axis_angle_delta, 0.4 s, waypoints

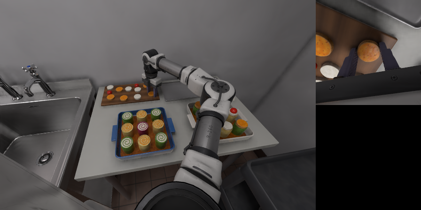R 776 283 25, -1 0 -100, -38 -93 0, 44. Base. Head 22 45. Camera 245 30 510, 66 26 -71, 37 -93 0

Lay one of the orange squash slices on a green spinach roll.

position: -1.1 -0.7 4.0; rotation: -0.11 0.10 -0.99 0.5; gripper: 4.1
base: 0.0 0.0 0.0
